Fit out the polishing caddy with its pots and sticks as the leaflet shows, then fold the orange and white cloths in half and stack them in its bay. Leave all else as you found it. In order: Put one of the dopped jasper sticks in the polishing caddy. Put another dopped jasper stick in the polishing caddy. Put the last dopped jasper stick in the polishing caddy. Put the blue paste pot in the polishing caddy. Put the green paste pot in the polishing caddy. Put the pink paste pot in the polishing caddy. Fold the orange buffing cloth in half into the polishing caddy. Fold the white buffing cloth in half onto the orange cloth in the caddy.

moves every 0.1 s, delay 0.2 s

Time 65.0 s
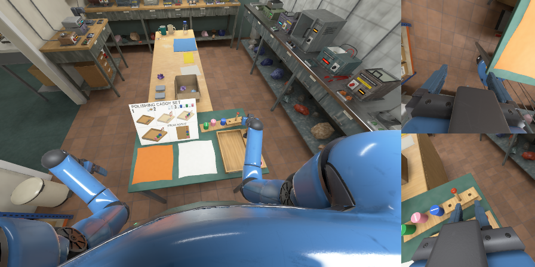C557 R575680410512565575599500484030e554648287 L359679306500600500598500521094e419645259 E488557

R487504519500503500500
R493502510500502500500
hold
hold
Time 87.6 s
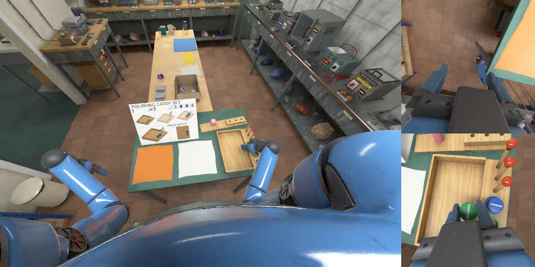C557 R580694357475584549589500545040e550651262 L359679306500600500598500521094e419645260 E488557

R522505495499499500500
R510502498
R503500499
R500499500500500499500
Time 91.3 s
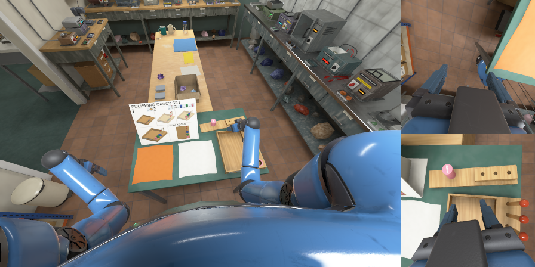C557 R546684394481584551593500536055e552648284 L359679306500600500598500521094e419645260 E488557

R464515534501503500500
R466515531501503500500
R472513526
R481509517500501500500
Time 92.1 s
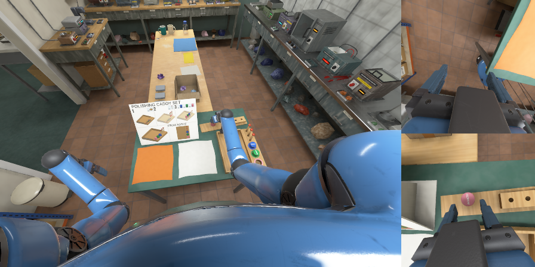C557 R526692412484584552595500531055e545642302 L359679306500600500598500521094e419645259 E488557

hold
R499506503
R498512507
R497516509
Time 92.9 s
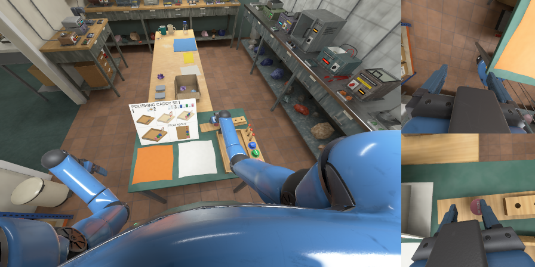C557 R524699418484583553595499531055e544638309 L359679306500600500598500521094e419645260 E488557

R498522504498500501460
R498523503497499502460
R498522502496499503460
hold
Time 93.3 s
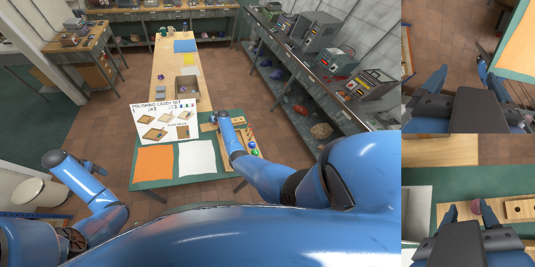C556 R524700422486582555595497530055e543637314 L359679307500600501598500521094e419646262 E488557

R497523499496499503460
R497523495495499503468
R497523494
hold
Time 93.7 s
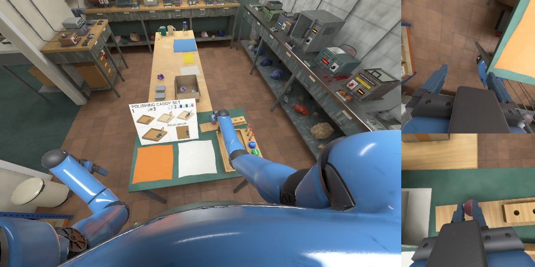C557 R523699423484582555595498531006e543637314 L359679307500600501598500521094e419645261 E488557

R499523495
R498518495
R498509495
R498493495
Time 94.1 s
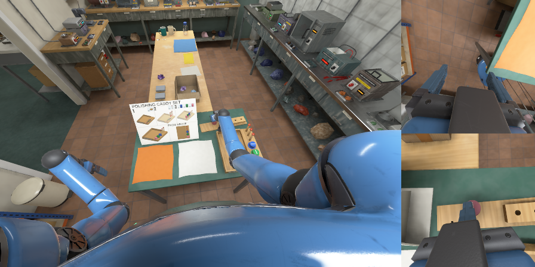C557 R524699422484582555595499531000e543637313 L359679307500600500598500521094e419645261 E488557

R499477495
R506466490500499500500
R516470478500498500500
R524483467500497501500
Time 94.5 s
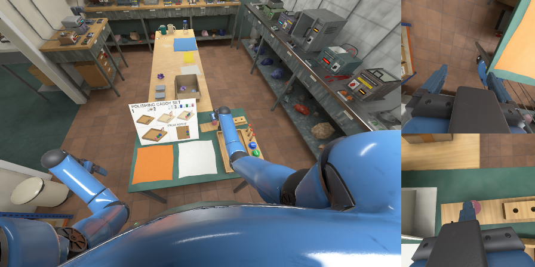C557 R526689416483584552595499532000e545639307 L359679306500600500598500521094e420645259 E488557

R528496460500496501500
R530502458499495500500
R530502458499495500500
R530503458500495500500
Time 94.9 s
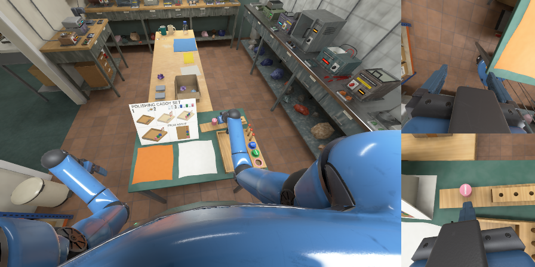C557 R536686402480584551593500537000e549646293 L359679306500600500598500521094e419645260 E488557

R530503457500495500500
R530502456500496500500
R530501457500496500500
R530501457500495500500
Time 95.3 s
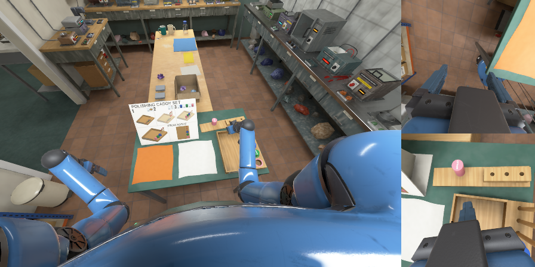C557 R551687381476584549590500544000e552650276 L359679306500600500598500521094e419645260 E488557

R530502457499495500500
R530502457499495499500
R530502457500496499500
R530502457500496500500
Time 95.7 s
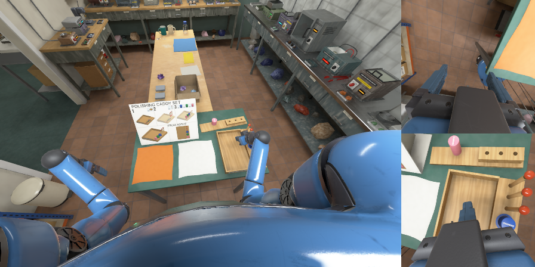C557 R562688365473584547587500550000e550651263 L359679306500600500598500521094e419645260 E488557

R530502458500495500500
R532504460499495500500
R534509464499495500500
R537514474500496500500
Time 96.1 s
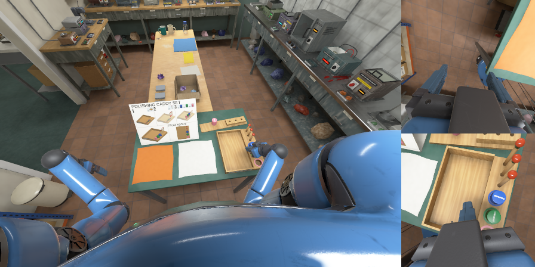C557 R576689347469584546583500556000e546651258 L359679306500600500598500521094e419645260 E488557

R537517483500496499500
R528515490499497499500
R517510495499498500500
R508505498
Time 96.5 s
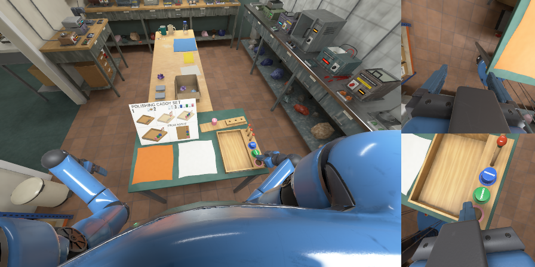C557 R591696338466583544579500561000e548651262 L359679306500600500598500521094e419645259 E488557

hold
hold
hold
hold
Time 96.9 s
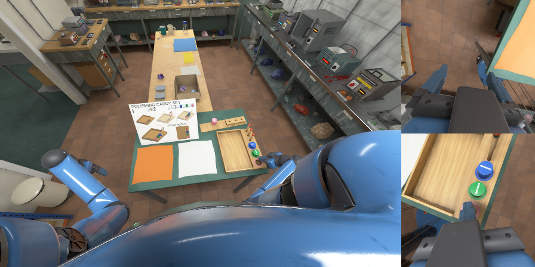C557 R593696338466584543579500561000e550651263 L359679306500600500598500521094e419645260 E488557

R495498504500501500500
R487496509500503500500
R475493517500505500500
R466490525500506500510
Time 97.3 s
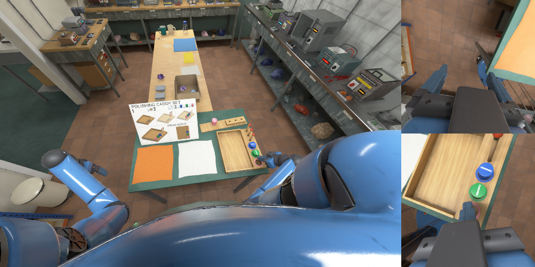C557 R590696340467584544580500559000e548651262 L359679306500600500598500521094e419645259 E488557

R461491532500507500508
R461493536500508500513
R464496539501508500500
R466498542501508500511
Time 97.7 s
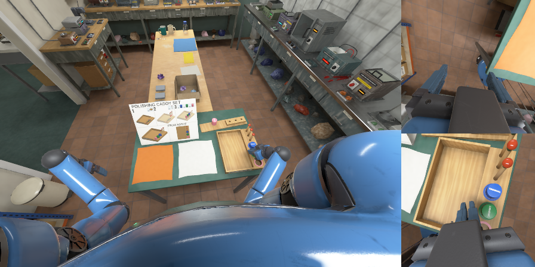C557 R572692356473584547587500549009e548651259 L359679306500600500598500521094e420645260 E488557

R467499544500508501500
R468500544500508501523
R468500544501508500500
R467500544501508500508
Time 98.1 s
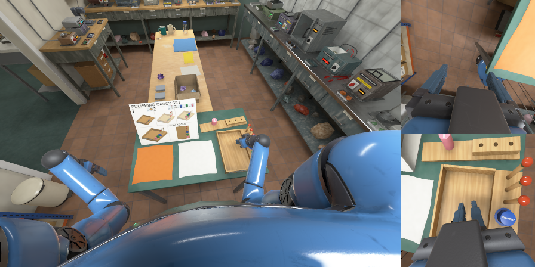C557 R557692375479584550592500538029e551651266 L359679306500600500598500521094e419645260 E488557

R467500544501508500500
R468500544500508500508
R468500544500508501500
R468500544501508501507
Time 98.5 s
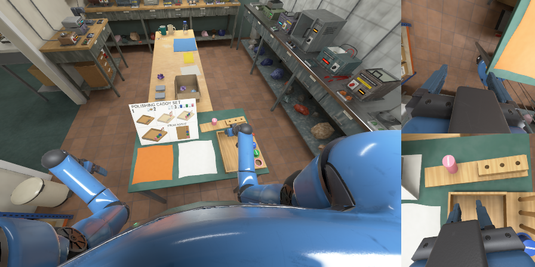C557 R542692394486584552596500527045e550649281 L359679306500600500598500521094e419645260 E488557

R469500542500508500500
R472500538500507500503
R479499528500505500500
R487499517500504500500
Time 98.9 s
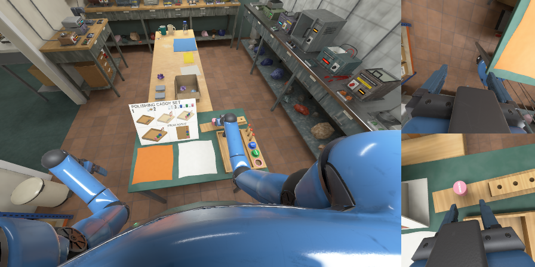C557 R531693410491584554599500517055e545644299 L359679306500600500598500521094e419645259 E488557

R495499508
hold
hold
hold
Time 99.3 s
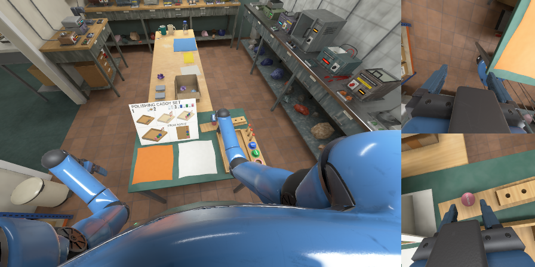C557 R527692414493584554599500513055e543641304 L359679306500600500598500521094e419645260 E488557

R500500500
hold
R499503501
R499509503
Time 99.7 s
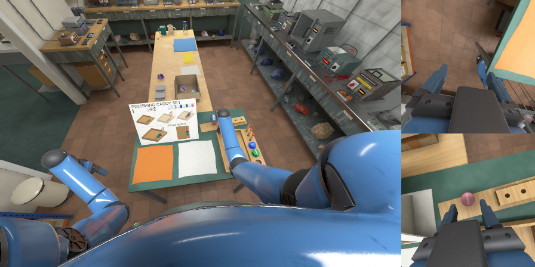C557 R527693414493584554599500513055e544641304 L359679306500600500598500521094e419645259 E488557

R499514505
R499517508
R498517509
R498515509
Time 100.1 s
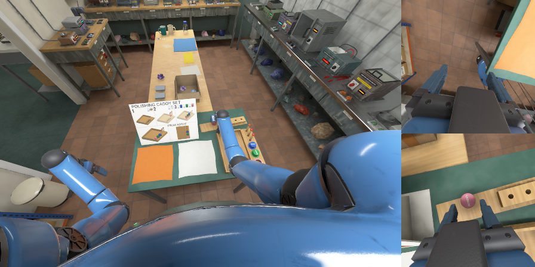C557 R526698417493584554599500513055e543639307 L359679306500600500598500521094e419645260 E488557

R499512508
R500510506
R500506503
R500502501
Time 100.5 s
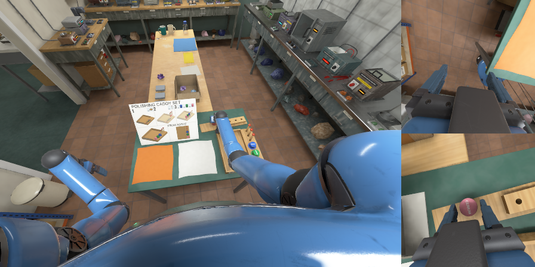C557 R526704420493584554599500513055e542636312 L359679306500600500598500521094e419645259 E488557

R500500500
hold
R500500500500500500460
R500500500500500500460
R500499500500500500460
hold
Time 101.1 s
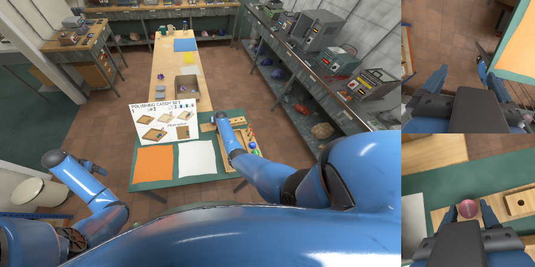C557 R526705421493584554599500513055e542636313 L359679306500600500598500521094e419645259 E488557

hold
R500500499500500500460
hold
hold
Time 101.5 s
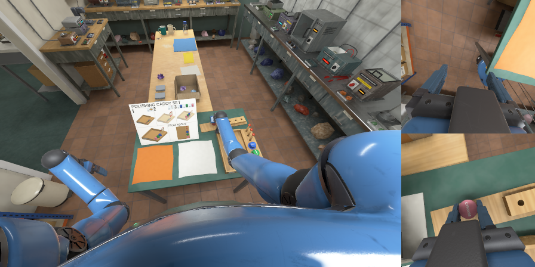C557 R526705421493584554599500513040e542636312 L359679306500600500598500521094e419645260 E488557

R500500500
hold
R500497500
R500491500
R500482500
R500472500
R500471500
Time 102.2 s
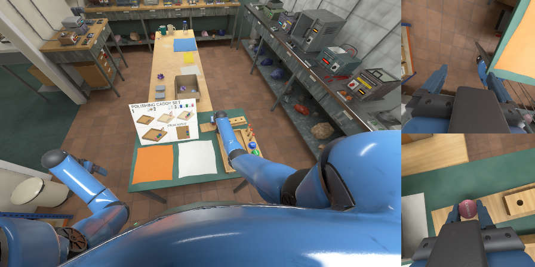C557 R526701421493584554599500513040e542637311 L359679306500600500598500521094e419645259 E488557

R500478500
R500488500
R500495500
hold
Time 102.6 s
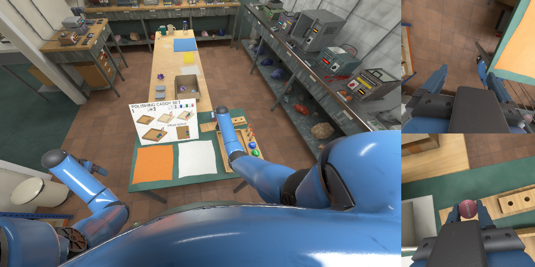C557 R526692421493584554599500513040e542637310 L359679306500600500598500521094e419645260 E488557

hold
hold
R505499494501499500500
R511498486501498500500
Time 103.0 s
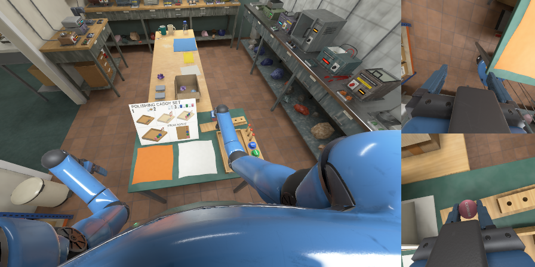C557 R526691421493584554599500513040e542637310 L359679306500600500598500521094e419645259 E488557

R519497474500496500500
R526496465500494500500
R530496459500493500500
R532496457500493500500
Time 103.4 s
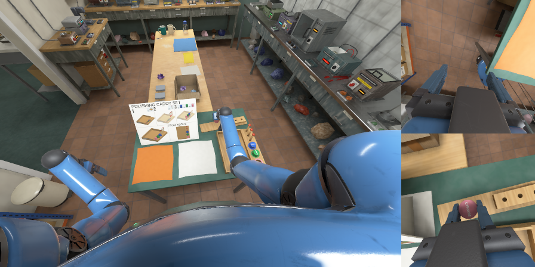C557 R534690410490584554598500519040e547643299 L359679306500600500598500521094e419645259 E488557

R532496457500493500500
R531496457500493500500
R532496457500493500500
R532497457499493500500
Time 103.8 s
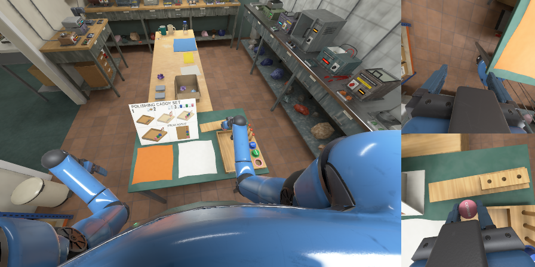C557 R547688391484584552595500530040e551649281 L359679306500600500598500521094e419645260 E488557

R532497457499493500500
R532496456500493500500
R533496456500493500500
R533496456500493500500
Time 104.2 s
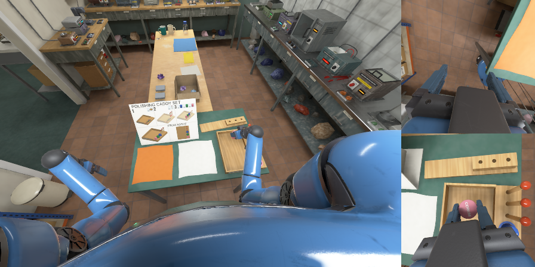C557 R560687374479584550592500539040e551651267 L359679306500600500598500521094e419645259 E488557

R532497457499493500500
R532498457499493499500
R533500458500493499500
R533505460500492500500
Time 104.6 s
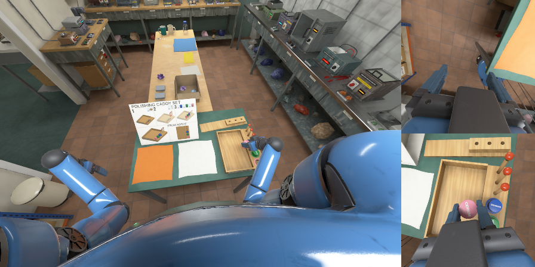C557 R574685355473584548588500548040e548651260 L359679306500600500598500521094e419645260 E488557

R532517468499492500500
R530527478499493500500
R522525488499495500500
R513518494
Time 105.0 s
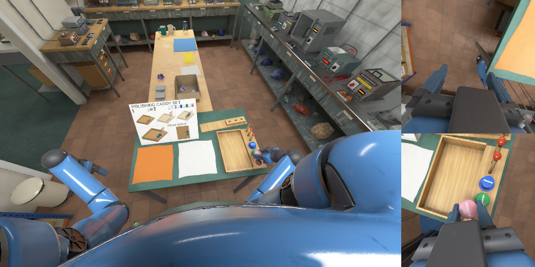C557 R588690340468583545581500558040e548651262 L359679306500600500598500521094e419645260 E488557

R506509498500499499500
hold
hold
hold
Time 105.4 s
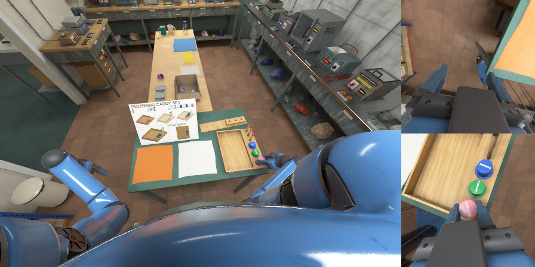C557 R593696337466584543579500561040e550651263 L359679306500600500598500521094e419645259 E488557

R500504499
R500509500
R501513500
R501515500
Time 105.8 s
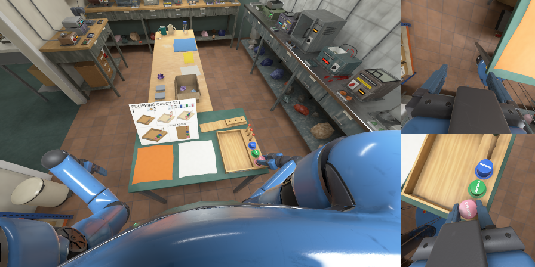C557 R593698337466584543579500561040e550651263 L359679306500600500598500521094e419645260 E488557

R500514500
R499512499
R500507499
hold
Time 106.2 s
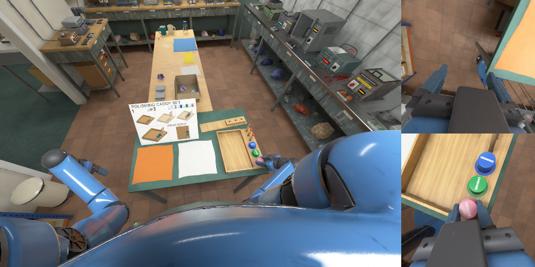C557 R593704337466584543579500561040e550651263 L359679306500600500598500521094e419645259 E488557

hold
R500501500500500500515
hold
hold
hold
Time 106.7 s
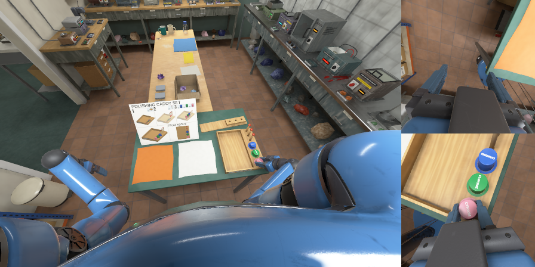C557 R593705337466584543579500561040e550651263 L359679306500600500598500521094e419645260 E488557

hold
hold
R500498500
R500491500
R498484501
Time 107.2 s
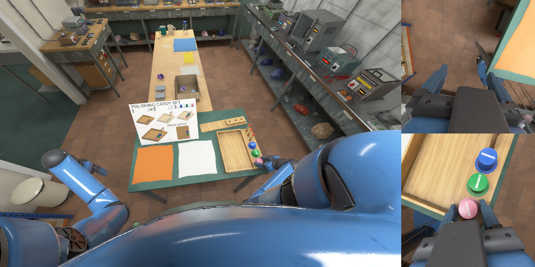C557 R593705337466584543579500561055e550651263 L359679306500600500598500521094e419645259 E488557

R490475504499498499500 L502500502500498500500
R480471508499496498500 L505501504500495500500
R466480514499494497500 L509502507500492500500
R455491518498493496500 L511502509500489500500
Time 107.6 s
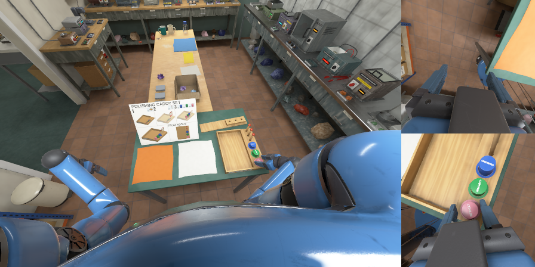C557 R590697338467585542578499563055e548651262 L360679307500600500597500524094e420645260 E488557

R450497520498492496500 L512502510500488500500
R449498520498491496500 L512502511500487500500
R449498519498491496500 L513502511500487500500
R449498517498491496500 L513502511500487500497
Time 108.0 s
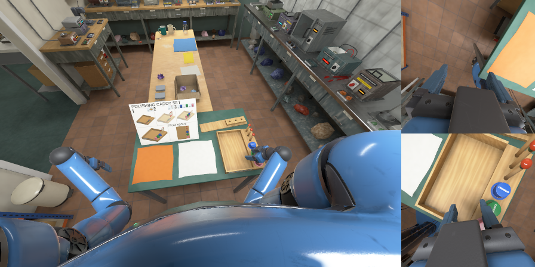C557 R571693346468588536570497571055e547651258 L365680311500600500592500540094e422646260 E488557

R448499515499490495500 L513503511500487500500
R447500513498490495500 L513505510500487500494
R446500510498490495500 L514506511500486500500
R446501506498490495500 L514507512501485499495
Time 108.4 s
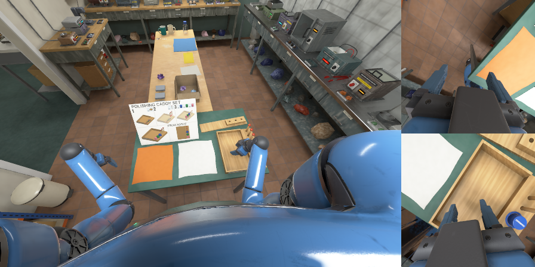C557 R545692354471592527557494582055e549651260 L371682316499600500580501559088e424646261 E488557

R446502502498489495500 L514507512501485499500
R446503500498489495497 L514508511500485500494
R446504497497489495500 L515509511500485500500
R446504494497489495500 L515509512500484500494
